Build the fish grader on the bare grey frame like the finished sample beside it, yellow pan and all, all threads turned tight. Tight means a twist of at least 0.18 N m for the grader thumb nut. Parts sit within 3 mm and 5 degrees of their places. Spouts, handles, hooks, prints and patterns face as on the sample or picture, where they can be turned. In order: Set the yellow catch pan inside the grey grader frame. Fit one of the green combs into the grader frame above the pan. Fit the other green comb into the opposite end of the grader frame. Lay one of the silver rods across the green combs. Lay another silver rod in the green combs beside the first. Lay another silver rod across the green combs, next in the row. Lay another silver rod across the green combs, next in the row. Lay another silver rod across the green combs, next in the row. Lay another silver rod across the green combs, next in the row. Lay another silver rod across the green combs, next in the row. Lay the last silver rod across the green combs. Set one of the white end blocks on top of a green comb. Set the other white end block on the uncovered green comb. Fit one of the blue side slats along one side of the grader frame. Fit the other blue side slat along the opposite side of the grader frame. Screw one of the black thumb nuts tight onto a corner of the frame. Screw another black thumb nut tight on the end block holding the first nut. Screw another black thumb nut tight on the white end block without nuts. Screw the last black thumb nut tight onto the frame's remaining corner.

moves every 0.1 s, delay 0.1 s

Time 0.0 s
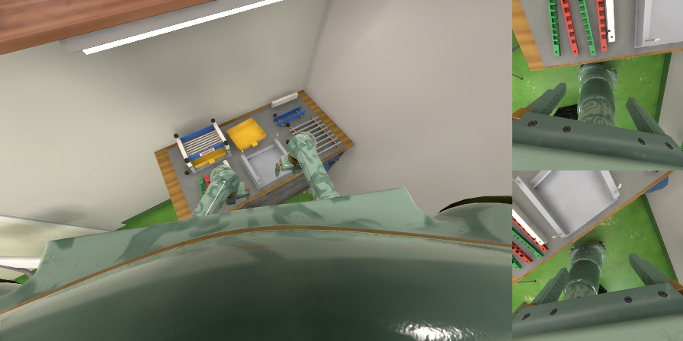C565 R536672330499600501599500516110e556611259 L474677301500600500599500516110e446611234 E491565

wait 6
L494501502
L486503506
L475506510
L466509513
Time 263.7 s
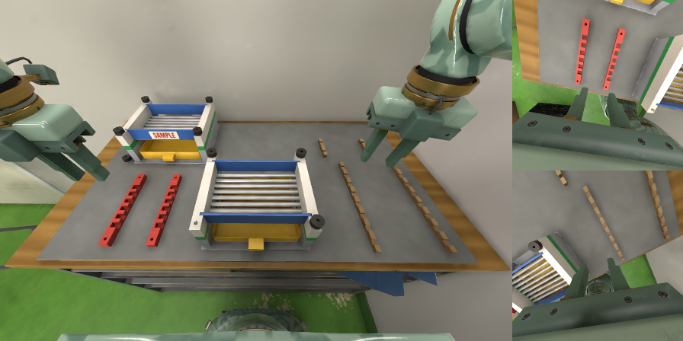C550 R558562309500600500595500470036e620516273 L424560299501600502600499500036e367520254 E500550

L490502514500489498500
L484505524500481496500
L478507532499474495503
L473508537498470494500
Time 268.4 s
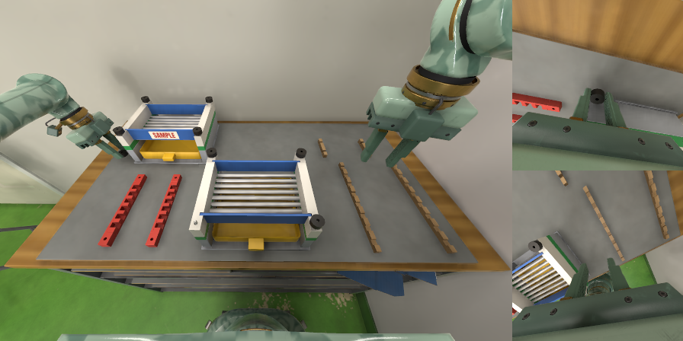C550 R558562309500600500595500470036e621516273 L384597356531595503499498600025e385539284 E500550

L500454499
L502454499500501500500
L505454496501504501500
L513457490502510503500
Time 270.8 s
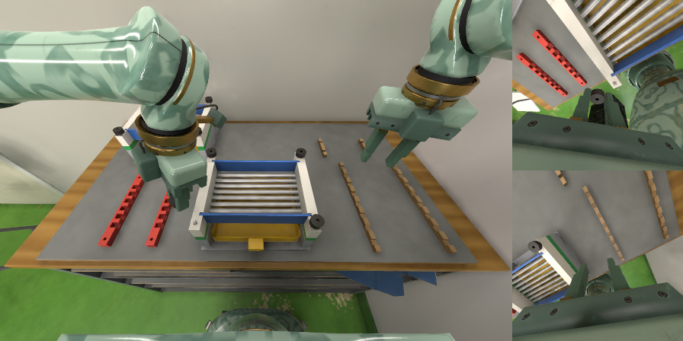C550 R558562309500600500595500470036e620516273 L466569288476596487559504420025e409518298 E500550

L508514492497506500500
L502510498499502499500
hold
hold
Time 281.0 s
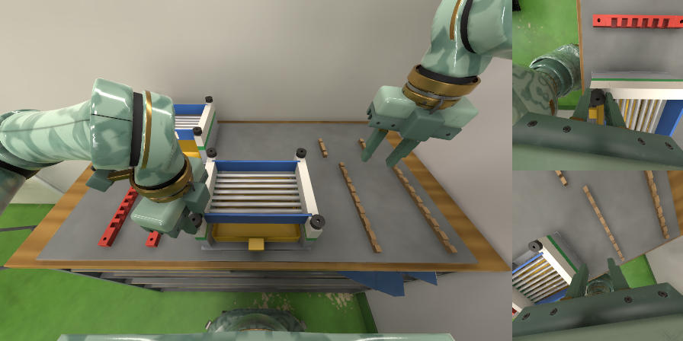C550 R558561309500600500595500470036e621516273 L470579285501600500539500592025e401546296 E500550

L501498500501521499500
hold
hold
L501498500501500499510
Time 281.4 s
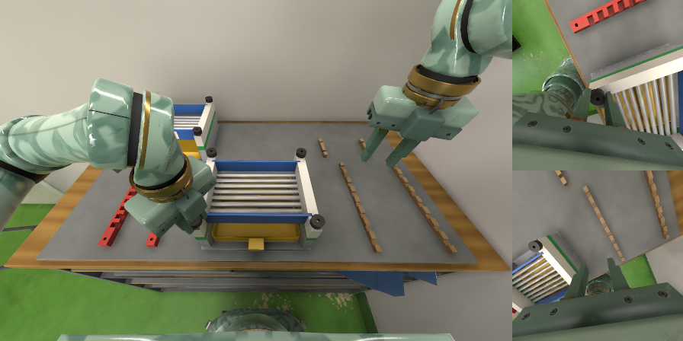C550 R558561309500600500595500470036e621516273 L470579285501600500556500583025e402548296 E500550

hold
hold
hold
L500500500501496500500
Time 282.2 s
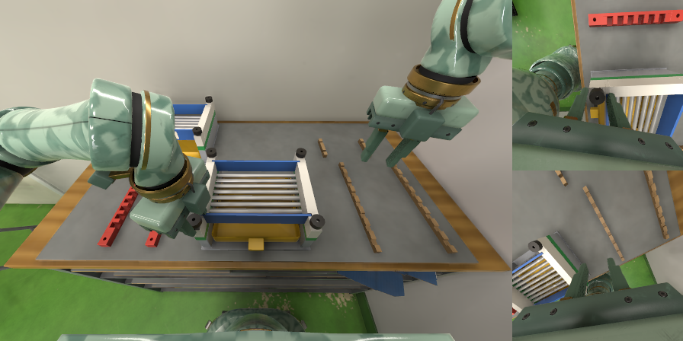C550 R558562309500600500595500470036e620516273 L470579285501600501506499600035e400541296 E500550

L500499499499447499500
L500500499500447500500
L500500500500447500500
L500499499500447499500e497482496
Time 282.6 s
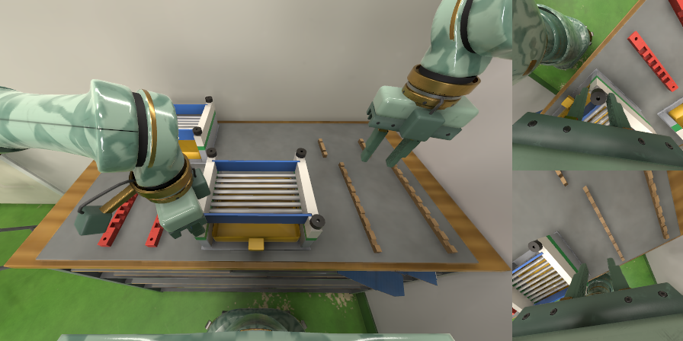C550 R558562309500600500595500470036e620516273 L470579285501600501432500574035e398531294 E500550

L499499499500447499500
L499499499500447500500
L500499500500447500500
L500499500500446500500
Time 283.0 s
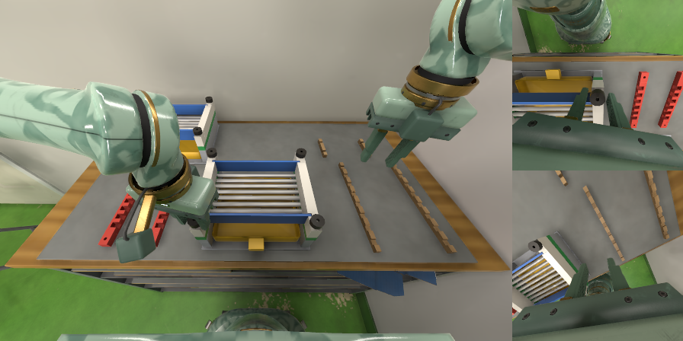C550 R558562309500600500595500470036e620516273 L470579285501600501400501502035e397523293 E500550

L500500499499446500500
L500500499499447499500
L500499499500447500500
L499499499500447500500
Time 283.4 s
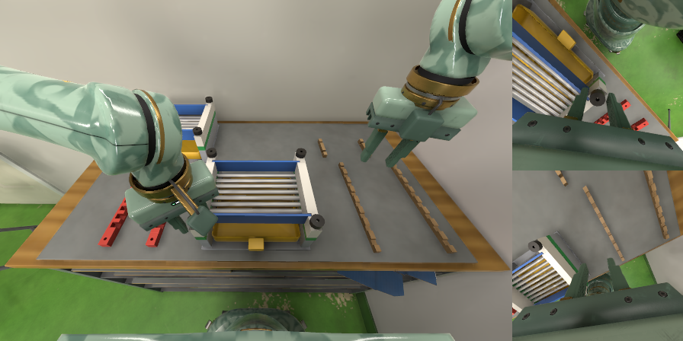C550 R558562309500600500595500470036e620516273 L470579285501600501437502422035e398514290 E500550

L500499499500447500500
L500499500500447500500
L500500500500447500500
L500500499500447500500
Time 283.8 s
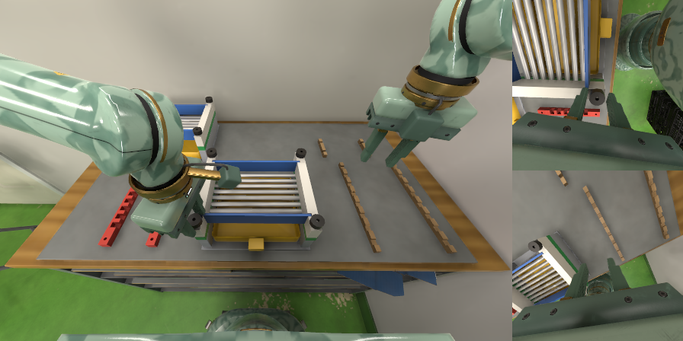C550 R558562309500600500595500470036e620516273 L470579285501600501502501400035e400505288 E500550

L499499499499447500500
L499499499499447500500
L500499499500446500500
L500499499500446500500
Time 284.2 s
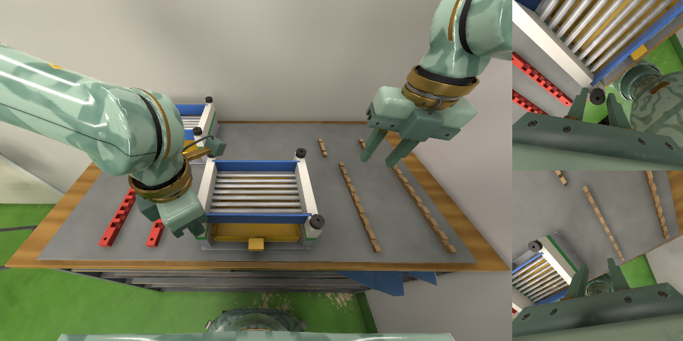C550 R558562309500600500595500470036e620516273 L470579285501600501574500432035e403496284 E500550

L500500499500447500500
L500500500500451500500
L500499500500469500500
hold
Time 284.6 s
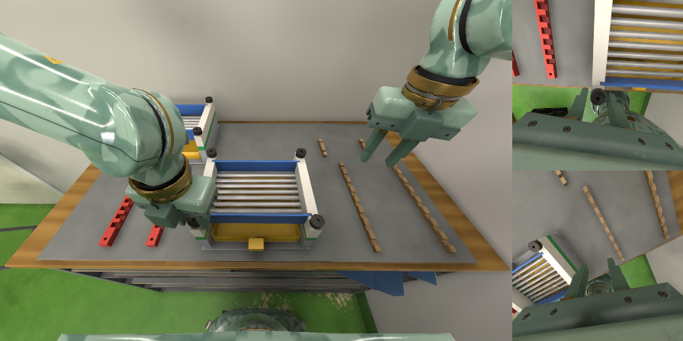C550 R558562309500600500595500470036e620516273 L470579285501600501600499492035e407488280 E500550

hold
L500500499500500500484
hold
hold
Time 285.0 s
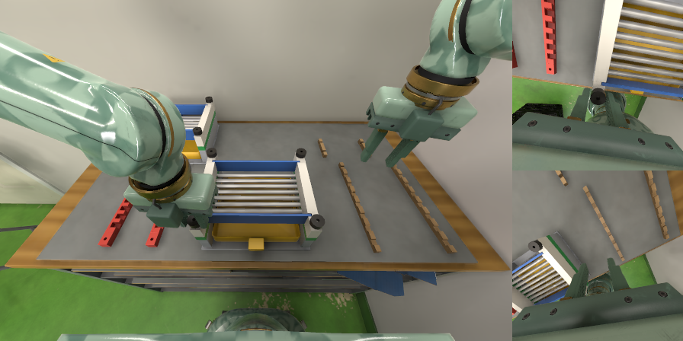C550 R558562309500600500595500470036e620516273 L470579285501600501600499494025e407488280 E500550

hold
L499499500500504500500
L499499500500522500500
L500499500500542500500
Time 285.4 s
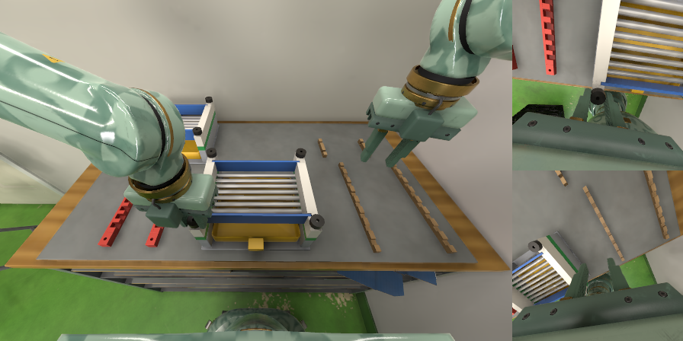C550 R558562309500600500595500470036e620516273 L470579285501600501598499480025e406490281 E500550

L500499500500551500500
L500499500500553500500
L500499500500553500500
L501499500500553500500
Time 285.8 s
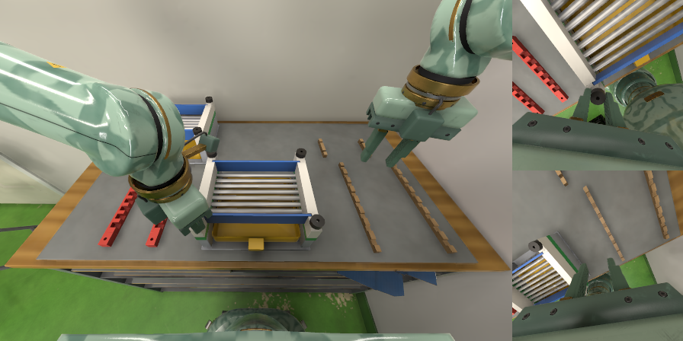C550 R558562309500600500595500470036e620516273 L470579285501600501555500417025e402499285 E500550

L501499499500553499500
L501499499500552499500
L501499499500552499500
L501499499500552499500
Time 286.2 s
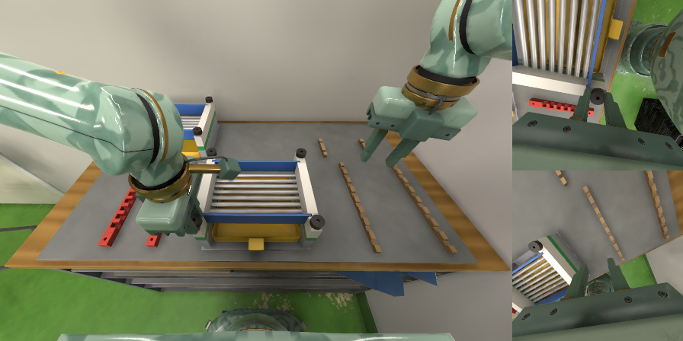C550 R558562309500600500595500470036e620516272 L470579285501600501480501402025e399508288 E500550

L502499499500553499500
L502499498500553499500
L502499498500552499500
L501499498500552500500
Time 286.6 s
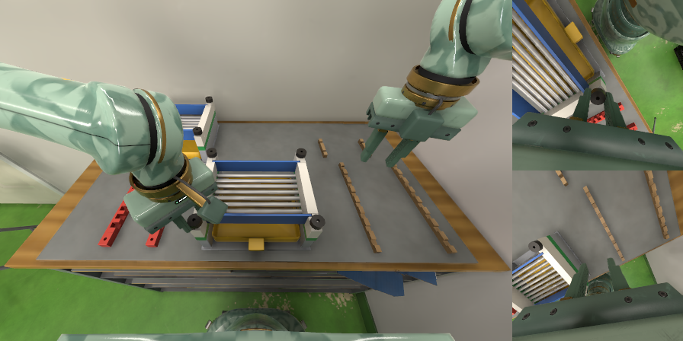C550 R558562309500600500595500470036e621516272 L470579285501600501416501446025e398516291 E500550

L501499498500553500500
L501499498500553500500
L501499498500553500500e499522505
L501499498500552500500
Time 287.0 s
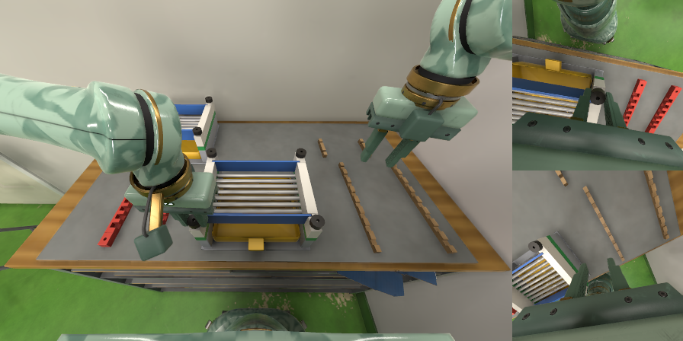C550 R558562309500600500595500470036e620516272 L470580286501600501403501522025e397526293 E500550

L500499498500552500500
L500499498500552500500
L500498498501553500500
L500498499501553500500e504522503
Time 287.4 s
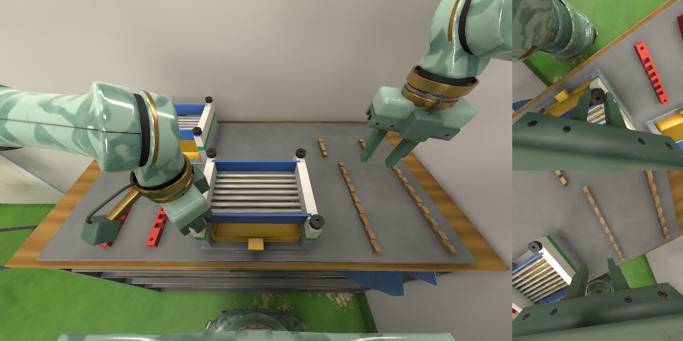C550 R558562309500600500595500470036e620516272 L470580285501600501447500585025e398534294 E500550

L500498499501553500500
L500498499501552500500
L500498499501552500500
L500498500501553500500
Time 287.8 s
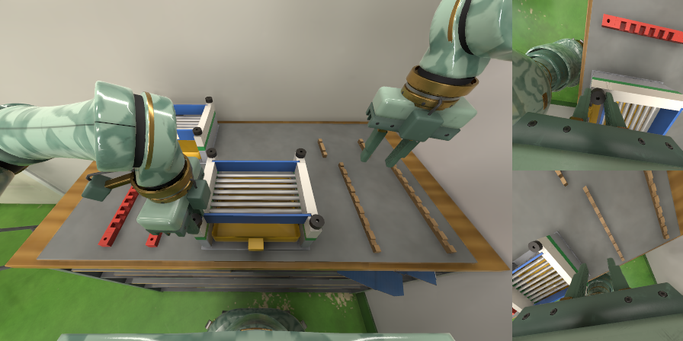C550 R558562309500600500595500470036e620516273 L470580285501600500523500597025e400544296 E500550

L500498500501553500500
L500498500501549500500e507519501
L501498501501530500500
L501498501
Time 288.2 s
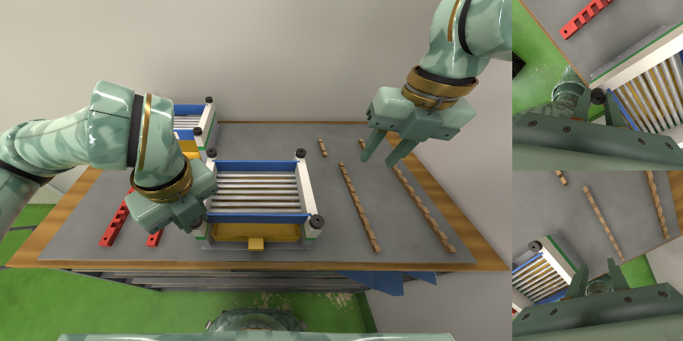C550 R558562309500600500595500470036e621516273 L470580285501600500578500562025e403551296 E500550

L501498501501501499500
hold
hold
L501498501501499499510
hold
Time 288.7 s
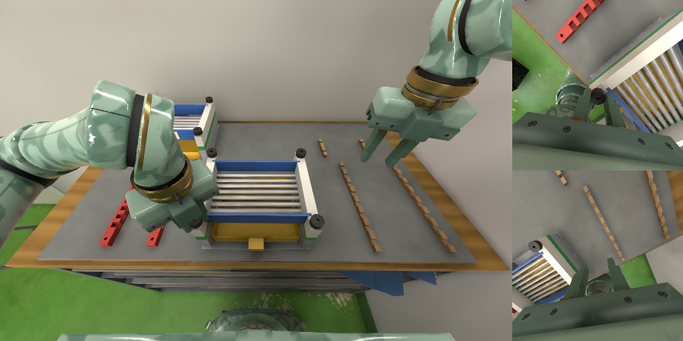C550 R558562309500600500595500470036e621516273 L470580285501600500579499561025e403551296 E500550

hold
hold
L500500499501496500500
L500500499500477500500
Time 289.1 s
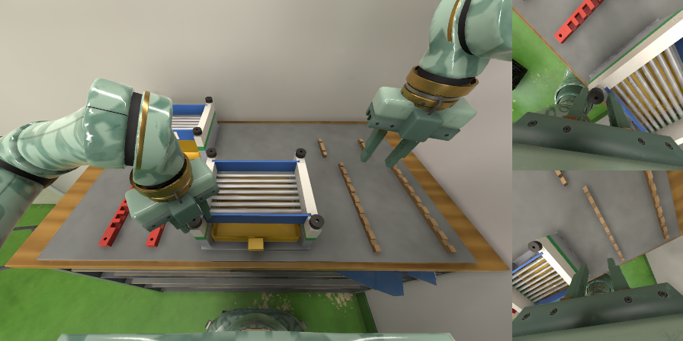C550 R558562309500600500595500470036e620516273 L470579285502600501578498562035e402551296 E500550

L499499499500457500500
L499499499500448500500
L500499499499445499500e494481499
L500500500499445499500
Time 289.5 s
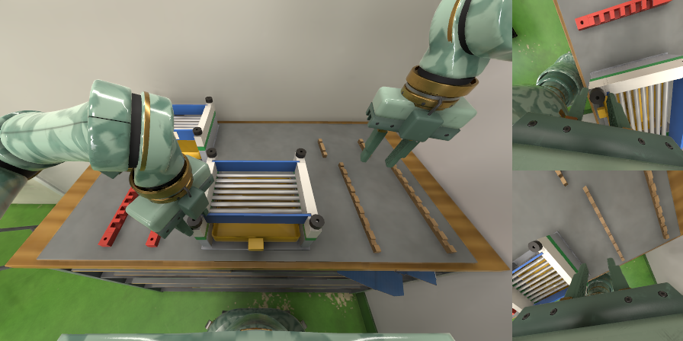C550 R558562309500600500595500470036e620516273 L470579285501600501527499596035e400542296 E500550

L500500500500446500500
L500499499500446500500
L499499499500445499500
L499499499500446499500
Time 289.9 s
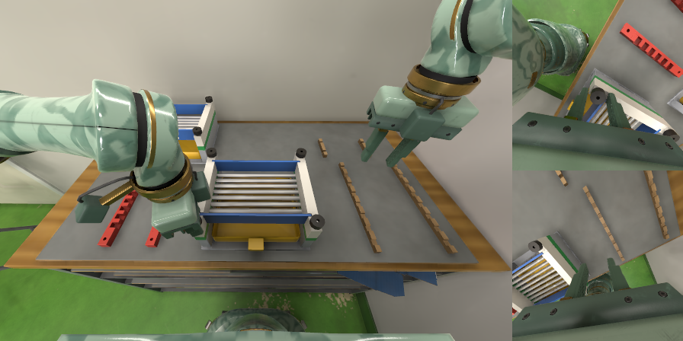C550 R558562309500600500595500470036e620516273 L470579285501600501447500585035e398532294 E500550

L500499499499446500500e498482497
L500499499499446500500
L500500499500445500500
L500500499500445500500
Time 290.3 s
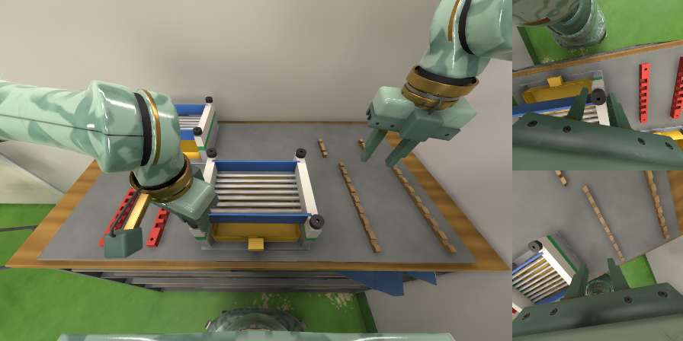C550 R558562309500600500595500470036e620516273 L470579285501600501402501519035e397524293 E500550

L500499500500446500500
L500499500500446500500
L499499499500446500500
L499499499500446500500
